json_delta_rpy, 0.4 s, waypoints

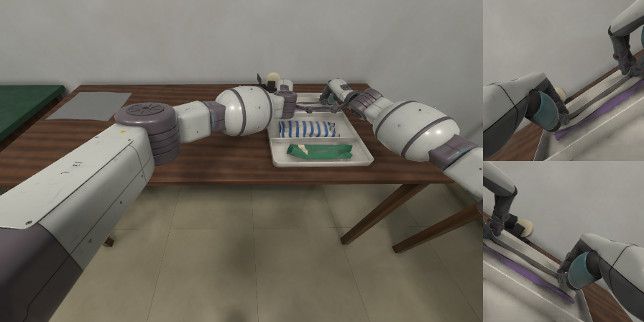R 1034 -390 853, 59 7 -81, 80 9 59, 0, tips 21 49 153, 30 64 155, 6 60 154. L 1029 -189 854, 58 -5 -81, -81 8 -58, 0, tips 21 -46 153, 26 -61 154, 6 -58 153. Base. Head 0 49. Camera 233 0 1322, 66 0 -75, 0 -100 0

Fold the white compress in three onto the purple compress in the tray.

{"right": {"position": {"x": 1.7, "y": 0.1, "z": 2.0}, "thumb": {"thumb_x": 0.0, "thumb_y": 0.0, "thumb_z": -1.0}, "index": {"index_x": 0.2, "index_y": 3.1, "index_z": -1.0}, "middle": {"middle_x": 0.1, "middle_y": 7.1, "middle_z": 0.0}}, "left": {"position": {"x": 2.1, "y": 0.2, "z": 2.1}, "thumb": {"thumb_x": 0.5, "thumb_y": -3.1, "thumb_z": -1.0}, "index": {"index_x": 3.0, "index_y": -5.0, "index_z": 0.2}, "middle": {"middle_x": 0.2, "middle_y": -10.2, "middle_z": 1.0}}, "base": {"forward": 0.0, "left": 0.1, "turn_left": 0.0}, "head": {"pan": 0.1, "tilt": -0.1}}
